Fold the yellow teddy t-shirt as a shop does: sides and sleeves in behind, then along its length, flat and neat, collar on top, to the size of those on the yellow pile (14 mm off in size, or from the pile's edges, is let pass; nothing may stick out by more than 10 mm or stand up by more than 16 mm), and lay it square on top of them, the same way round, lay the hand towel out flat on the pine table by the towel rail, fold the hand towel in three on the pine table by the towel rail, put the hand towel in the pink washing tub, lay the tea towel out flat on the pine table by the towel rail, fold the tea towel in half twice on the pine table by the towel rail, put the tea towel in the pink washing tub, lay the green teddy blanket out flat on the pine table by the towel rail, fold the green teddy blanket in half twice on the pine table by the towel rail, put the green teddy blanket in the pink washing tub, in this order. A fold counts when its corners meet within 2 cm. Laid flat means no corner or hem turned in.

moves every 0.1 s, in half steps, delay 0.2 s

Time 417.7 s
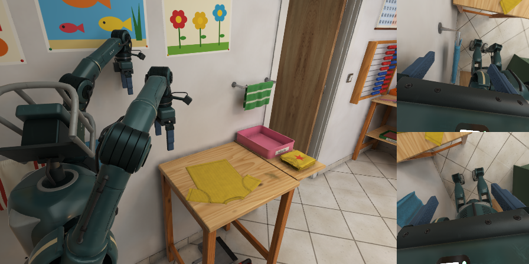C526 R473593419500600500546500411110e466558348 L423571498500600499546499411110e400552435

hold
E491500
E469500
E437499
E404498
E376498
E359498
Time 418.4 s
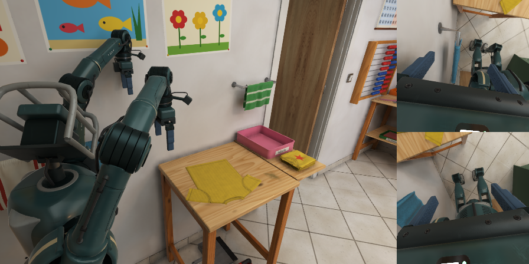C526 R473593419500600500546500411110e466558348 L423571498500600499546499411110e400552435

E355498
E364498
E385498
E417499
E452500
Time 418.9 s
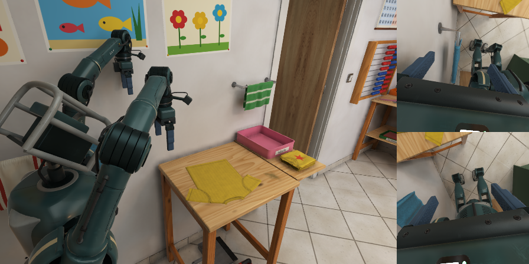C526 R473593419500600500546500411110e466558348 L423571498500600499546499411110e400552435

hold
hold
hold
hold
hold
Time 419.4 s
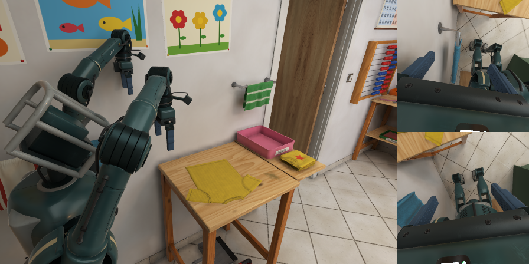C526 R473593419500600500546500411110e466558348 L423571498500600499546499411110e400552435

hold
E500495
E500476
E500445
E500412
E500391
E500388
E500405
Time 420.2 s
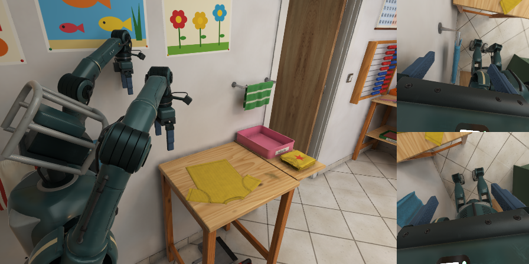C526 R473593419500600500546500411110e466558348 L423571498500600499546499411110e400552435

E500438
hold
hold
hold
hold
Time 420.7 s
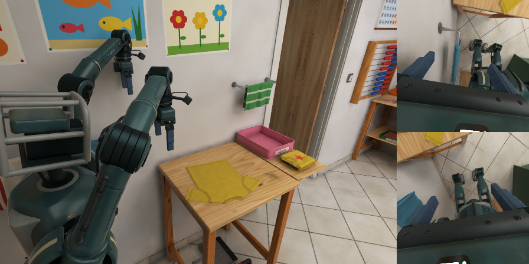C526 R473593419500600500546500411110e466558348 L423571498500600499546499411110e400552435

hold
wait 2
E488503
E464509
E432517
E400525
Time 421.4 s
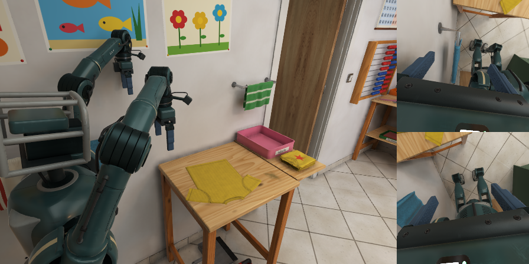C526 R473593419500600500546500411110e466558348 L423571498500600499546499411110e400552435

E373532
E354536
E344539
E344539
E354536
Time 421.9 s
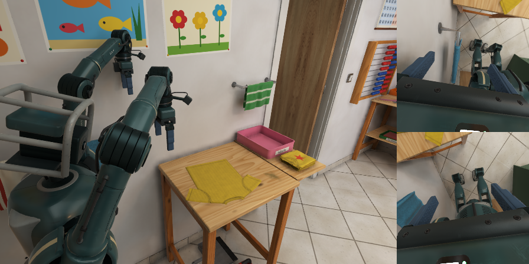C526 R473593419500600500546500411110e466558348 L423571498500600499546499411110e400552435

E374531
E402524
E436516
hold
hold
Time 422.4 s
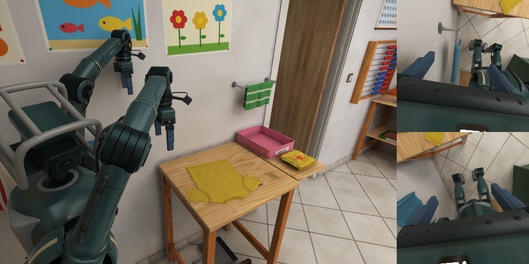C526 R473593419500600500546500411110e466558348 L423571498500600499546499411110e400552435

hold
hold
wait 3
E509503
E530510
E561521
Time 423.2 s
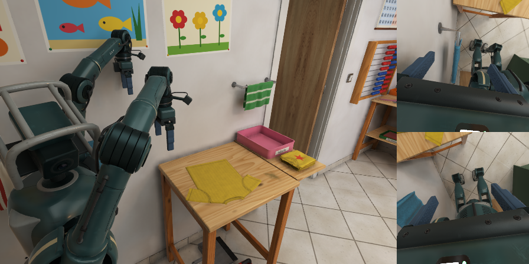C526 R473593419500600500546500411110e466558348 L423571498500600499546499411110e400552435

E594532
E623541
E642547
E649549
E644548
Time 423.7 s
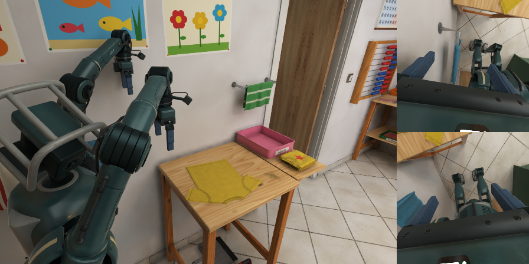C526 R473593419500600500546500411110e466558348 L423571498500600499546499411110e400552435

E628543
E602534
E567523
hold
hold
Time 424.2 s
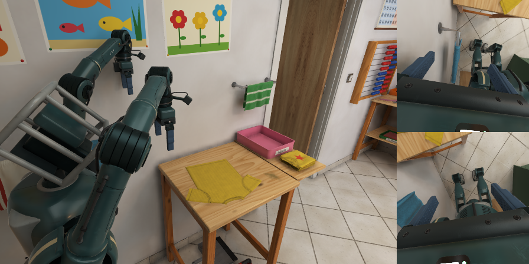C526 R473593419500600500546500411110e466558348 L423571498500600499546499411110e400552435

hold
hold
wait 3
B500499500
B502497500
B504494500
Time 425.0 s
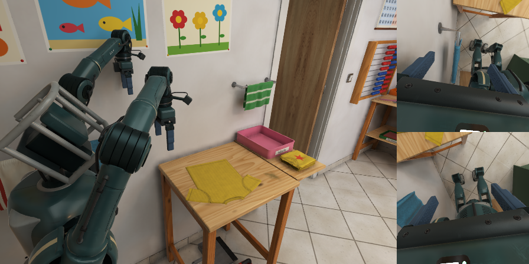C526 R473593419500600500546500411110e466558348 L423571498500600499546499411110e400552435

B505491500
B506488500
B508485500
B510483500
B512480500
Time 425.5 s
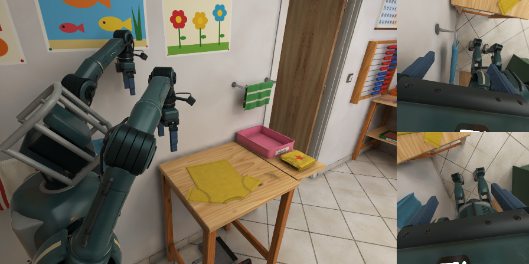C526 R476593417500600499546499411110e470558345 L427571495500600499546499411110e404552433

B513478500
B514475500
B515473500
B516470500
B518468500
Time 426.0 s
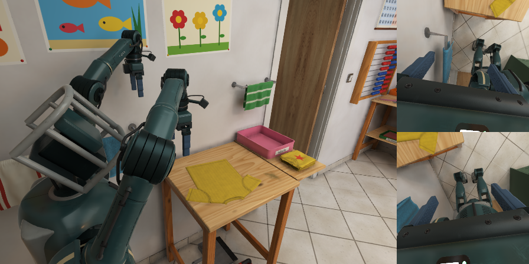C526 R487593410500600499546499411110e480558338 L438571488500600499546499411110e414552426

B519467500
B519466500
B520464500
B521463501
B522462501
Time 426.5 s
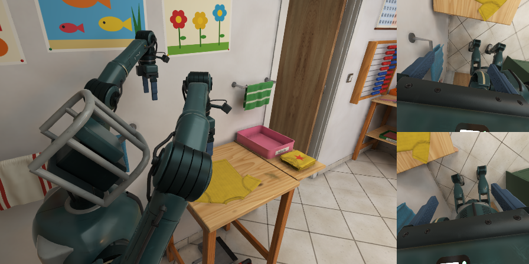C526 R504593399500600499546500411110e497558327 L454571477500600499546499411110e431552415

B522461500
B522460500
B522460500
B523460500
B523460500
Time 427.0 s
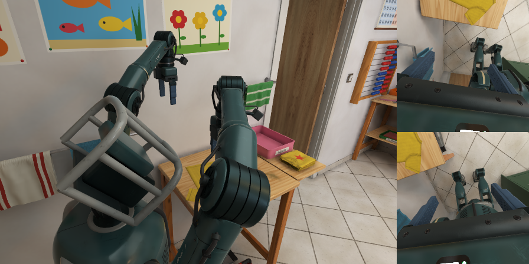C526 R523593386500600500546500411110e517558314 L474571464500600499546499411110e451552402

B522460500
B521461500
B521462500
B521463500
B521464500
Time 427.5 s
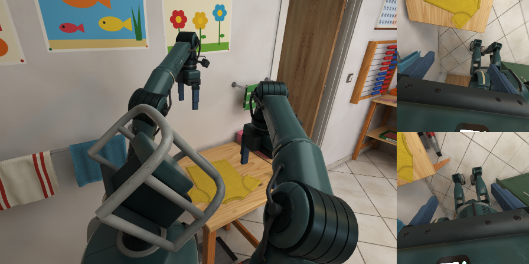C526 R544593372500600500546500411110e537558301 L494571450500600499546499411110e471552388

B520466500
B518467500
B517469500
B516471500
B516473500
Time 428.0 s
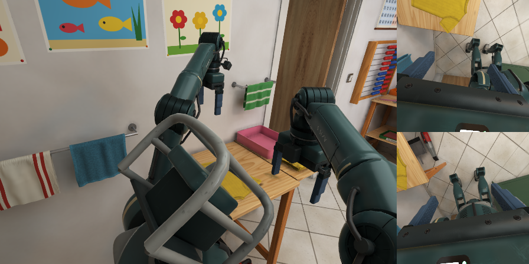C526 R562593360500600500546500411110e556558289 L513571439500600499546499411110e490552376

B514475500
B513477500
B511480500
B510483500
B508486500
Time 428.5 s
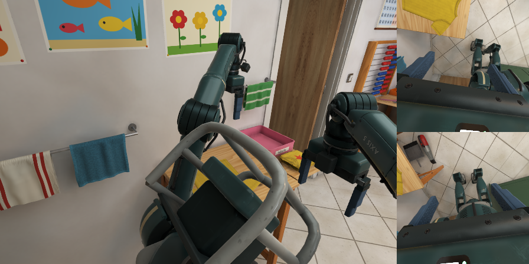C526 R576593351500600500546500411110e569558280 L527571429500600499546499411110e503552367

B506489500
B505491500
B503494500
hold
B504499500
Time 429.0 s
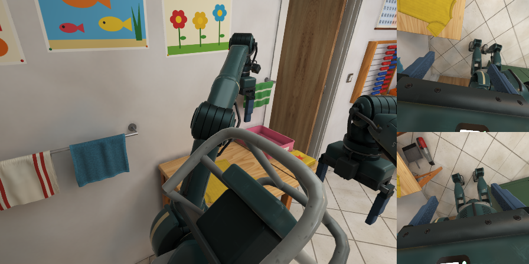C526 R583593347500600500546500411110e576558275 L533571425500600499546499411110e510552363

B513498500
B525497500
B537495500
B546494500
B554492500
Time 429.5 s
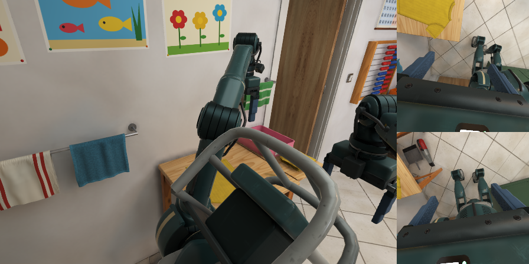C526 R588592348500600500546500411110e582558276 L538571426500600499546499411110e516552364

B560492500
B564491500
B565491500
B564491500
B561492499
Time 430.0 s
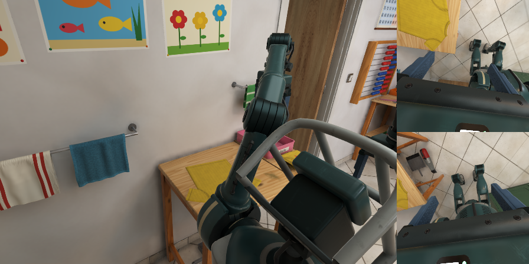C526 R616593358500600500546500411110e610558286 L567571436500600499546499411110e544552374

B556493499
B549493500
B539494500
B529496500
B518498500
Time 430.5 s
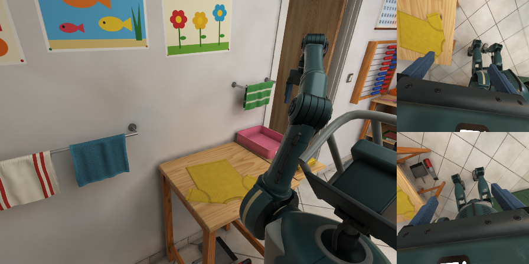C526 R647593369500600499546500411110e640558297 L598571447500600499546499411110e574552385

hold
B501500504
B502500510
B505499517
B507499523
